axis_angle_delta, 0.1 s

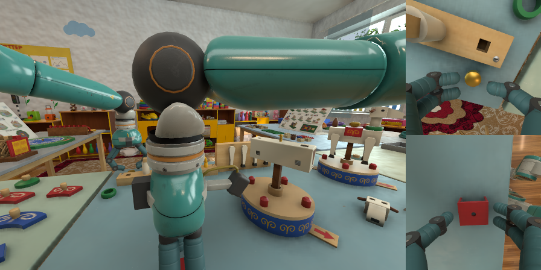R 335 55 41, 0 0 -100, -94 -33 0, 59, tips 0 -39 145, 12 37 146, -12 37 146. L 641 320 23, 0 -1 -100, -57 82 -1, 34, tips 0 26 129, 12 -25 131, -12 -25 131. Base. Head 6 12. Camera 193 10 250, 97 11 -21, 11 -99 0

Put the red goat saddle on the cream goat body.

right position: 0.0 0.0 -1.4; rotation: 0.54 -0.80 -0.27 0.1; gripper: 5.2; thumb: 0.0 0.3 0.0; index: 0.0 -0.3 0.0; middle: 0.0 -0.3 0.0
left position: 0.0 0.0 0.0; gripper: 3.4; thumb: 0.0 0.1 0.0; index: 0.0 0.0 0.0; middle: 0.0 0.0 0.0
base: 0.0 0.0 0.0
